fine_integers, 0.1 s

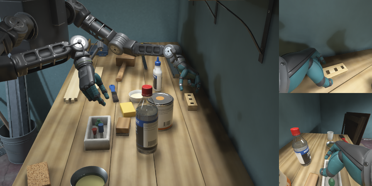R 509 -379 157, 54 9 -84, 18 -98 0, 21, tips 15 22 124, 15 73 125, 6 44 74, -10 40 66. L 761 13 50, 5 -72 -69, -98 -15 9, 37, tips 15 -11 124, 15 -82 125, 6 -44 73, -10 -40 65. Camera 913 -1207 633, -28 85 -44, 95 31 -1
50909,-37917,15680,-29561,-2633,-8751,2150,1457,2171,12422,1467,7281,12527,626,4361,7421,-980,4008,6566,76083,1280,5013,18955,-15624,7287,3665,1549,-1106,12404,1541,-8189,12535,620,-4353,7282,-990,-4009,6508

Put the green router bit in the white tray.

51895,-38022,17282,-29570,-2633,-8783,2175,1471,2199,12422,1460,7150,12523,620,4388,7442,-986,4072,6518,76080,1281,9213,18945,-15631,7281,3660,1558,-1106,12406,1545,-8211,12536,621,-4356,7315,-990,-4023,6559
